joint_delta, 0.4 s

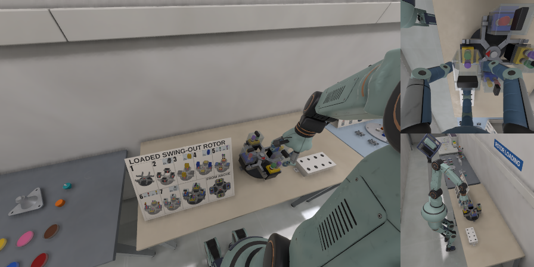R joints 42 0 122 7 52 -16, 259 -235 209, 0 0 -100, 86 -51 0, 54, tips 0 -34 147, 31 18 146, -30 17 147. Torso joints 255. Base. Camera 51 188 683, 66 -18 -73, -27 -96 0

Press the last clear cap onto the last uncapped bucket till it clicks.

R500499576528379473485t500507498i494495498m504496499 B500500500
